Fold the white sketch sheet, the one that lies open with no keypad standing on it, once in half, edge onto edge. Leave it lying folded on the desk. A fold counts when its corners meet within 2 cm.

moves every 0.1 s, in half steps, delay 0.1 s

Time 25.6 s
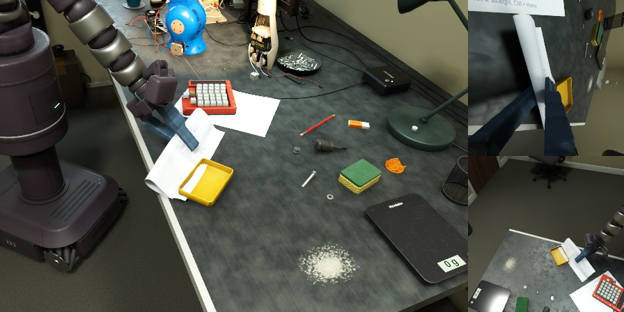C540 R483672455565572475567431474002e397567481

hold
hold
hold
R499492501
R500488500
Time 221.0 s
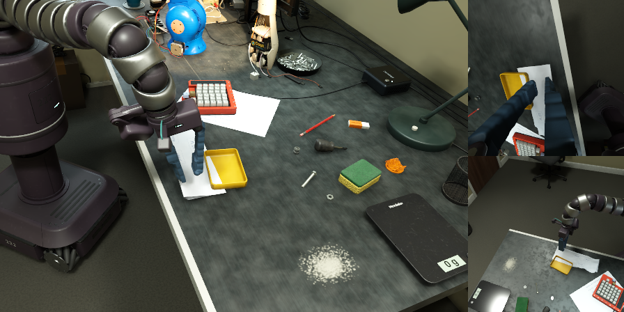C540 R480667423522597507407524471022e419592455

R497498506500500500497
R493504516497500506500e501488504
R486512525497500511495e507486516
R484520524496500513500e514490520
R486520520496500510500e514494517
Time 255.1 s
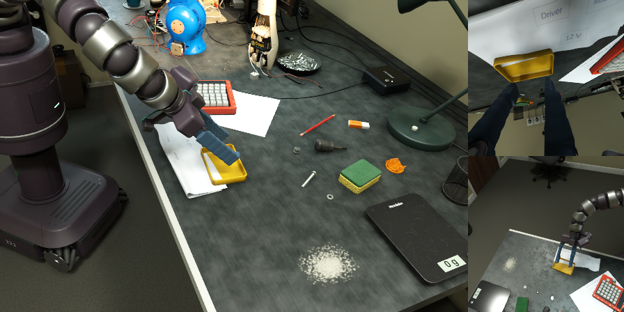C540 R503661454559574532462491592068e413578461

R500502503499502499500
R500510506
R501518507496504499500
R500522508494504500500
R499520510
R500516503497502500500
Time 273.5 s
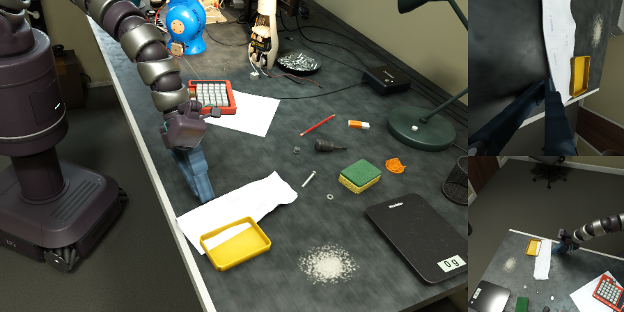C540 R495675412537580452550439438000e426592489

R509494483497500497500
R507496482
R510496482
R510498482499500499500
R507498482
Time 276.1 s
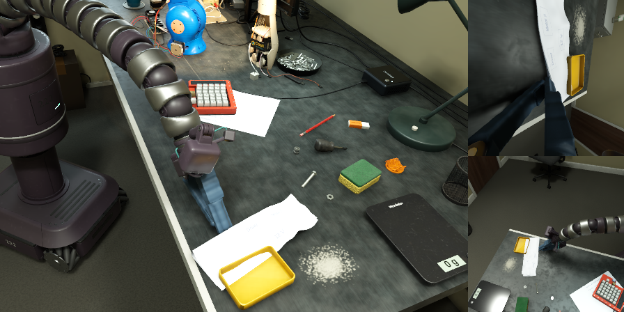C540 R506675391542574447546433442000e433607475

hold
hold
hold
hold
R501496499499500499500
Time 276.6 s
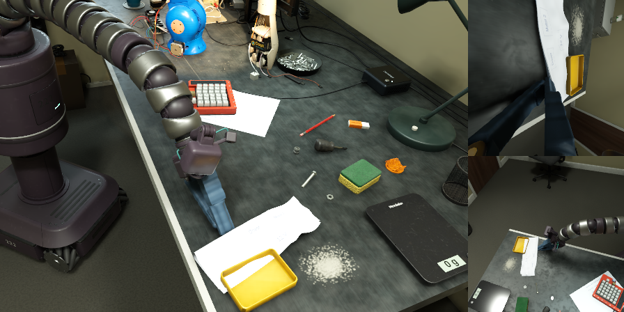C540 R506675390542573447546432442000e433607475

R503496494497500497500
R503496489496500499500
R506494486494500497500
R510494482496500496500
R510492479494500494500
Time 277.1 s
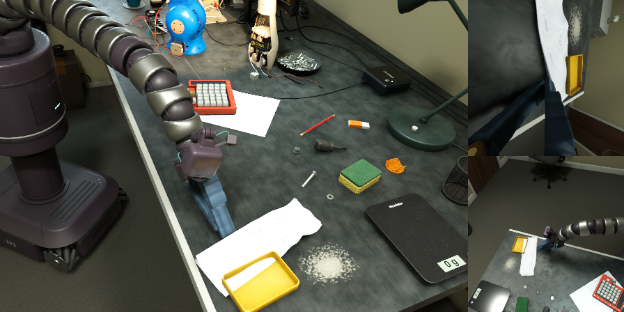C540 R507675388543572445545430444000e433610474

R510494479494498494500
R509498483496498496500e499522484
R507496482494500497500
R509492483493500496500
R507496490
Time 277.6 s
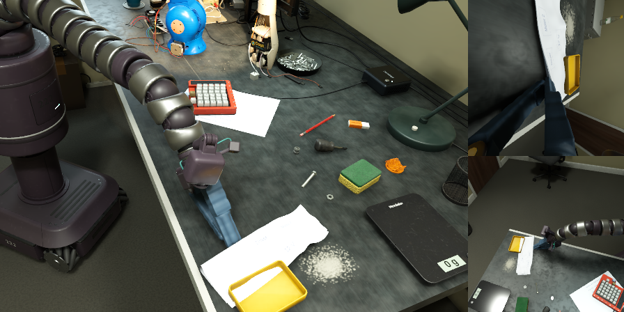C540 R510675382546568442543426447000e433618469

R501498493
R501496499e497478494
Re500472500
hold
hold
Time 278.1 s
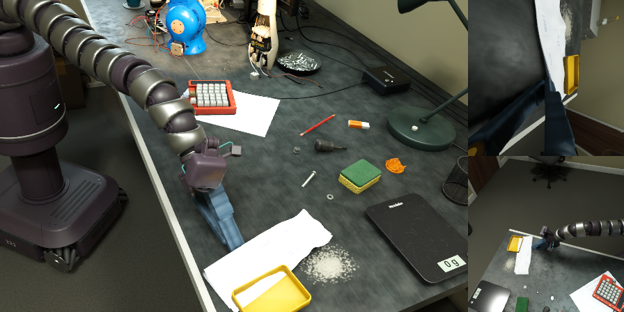C540 R512675380547566441541425449000e432619468

hold
hold
hold
R496494504
R493494507
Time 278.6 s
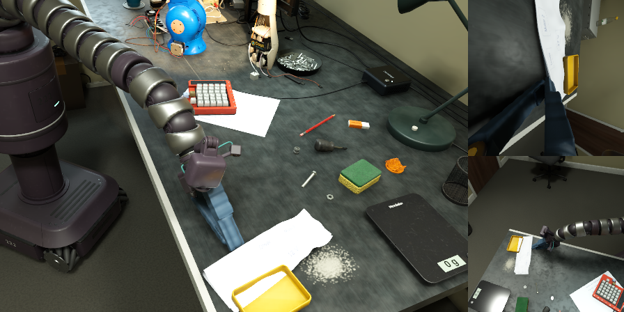C540 R511675380547566441541425449000e432617468

R489490511501500501500
R484488518506500503510
R481472527508500506507
R474456534511500509512
R469444537515502513500
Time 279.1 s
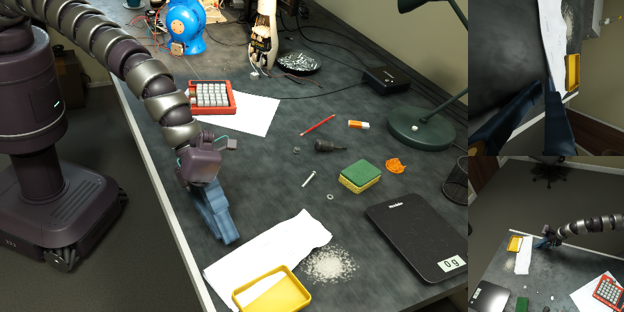C540 R508671385546569444543428446004e431601470

R463436539518502516529
R454430545521500519500
R445424546521500519529
R439424549523500517500
R436426549524500519527
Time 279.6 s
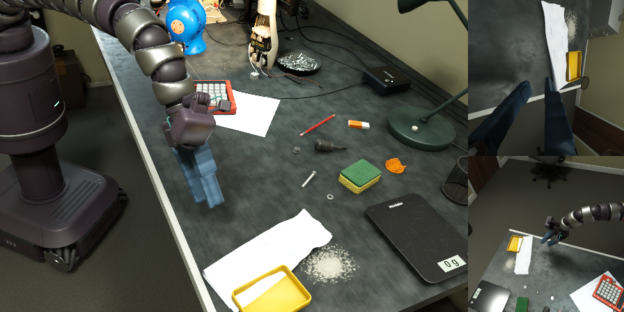C540 R496654396535583457552444435052e425579472

R430436552522500520500
R427446557521500519520
R423450559518502516500
R422460557518502516510
R439470546515502513500
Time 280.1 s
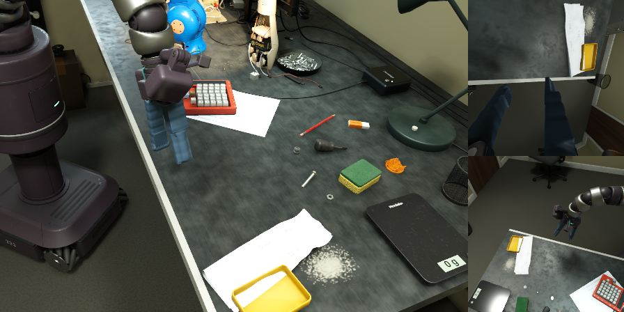C540 R477639411523593472559464427087e416559475

R459476529511502509500
R477488517507500507500
hold
hold
hold
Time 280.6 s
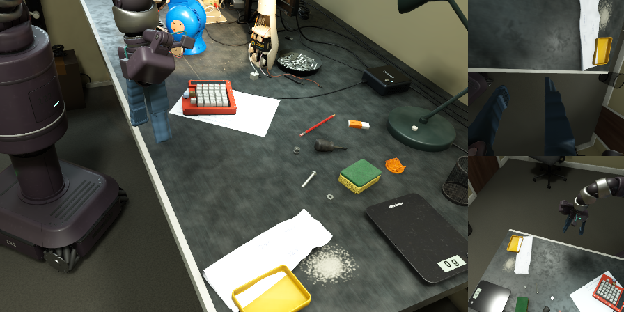C540 R469635417518596478560472425090e413555475

hold
hold
hold
R499494504
hold
R500494503
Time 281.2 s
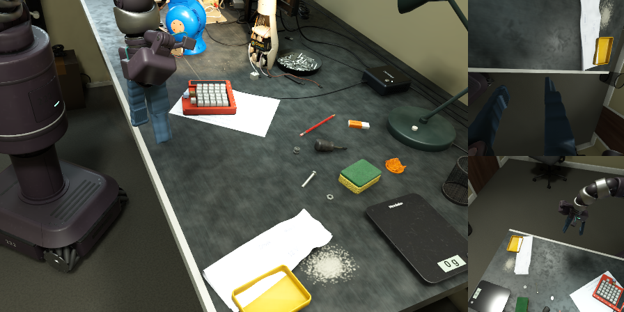C540 R469635417517596478560472425090e414555475

hold
hold
hold
hold
hold
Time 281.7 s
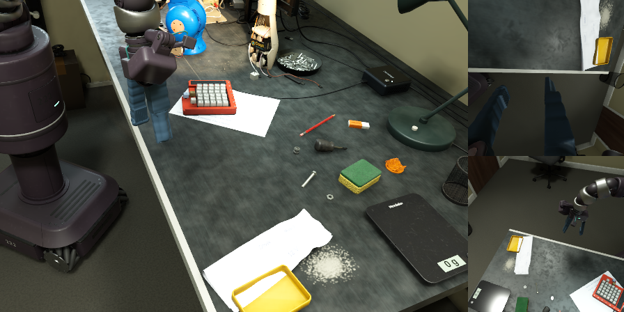C540 R469635417517596478560472425090e414556475

hold
hold
hold
hold
hold
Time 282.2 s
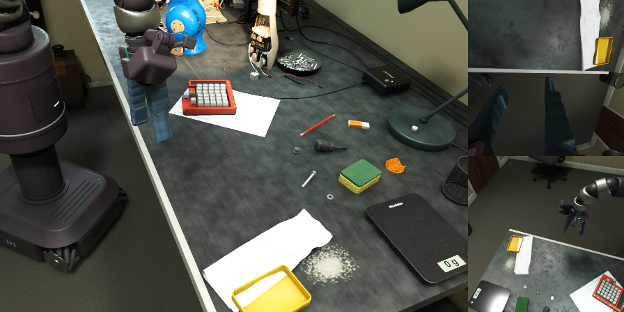C540 R469635417517596478560472425090e414556475

done
